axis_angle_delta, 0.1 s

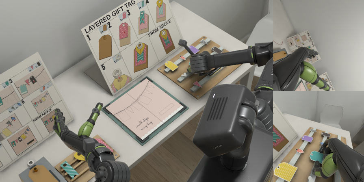R 412 -547 18, 45 -11 -89, -24 -97 -1, 17, tips 17 25 106, 17 70 108, 6 44 68, -9 41 61, -21 40 55. L 416 129 456, 52 -86 5, -83 -48 27, 96, tips 15 12 123, 21 -106 124, 4 -106 125, -13 -107 122, -28 -104 102. Base. Camera -157 639 1389, 39 -52 -76, -84 -55 -5

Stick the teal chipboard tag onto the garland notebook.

right position: 0.5 1.5 1.3; rotation: -0.50 -0.81 -0.31 0.1; gripper: 1.3; thumb: 0.0 0.2 -0.1; index: 0.0 -0.3 -0.1; middle: 0.0 0.0 0.0; ring: 0.0 0.0 0.0; little: 0.0 0.0 0.0
left position: 0.0 0.0 0.0; rotation: -0.81 -0.59 -0.01 0.1
base: 0.0 0.0 0.0
